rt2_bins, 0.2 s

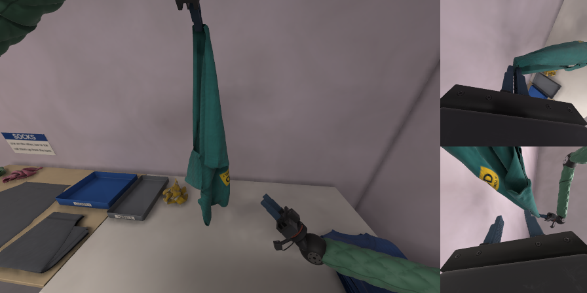R 569 -120 337, 46 74 50, -88 31 35, 45. L 661 119 885, 78 0 -62, -62 1 -78, 4. Base. Head 6 26. Camera 153 7 758, 89 9 -44, 10 -99 0

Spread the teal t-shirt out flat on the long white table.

0 128 128 133 128 128 128 151 128 128 133 128 128 128 255 128 128 128 128 128
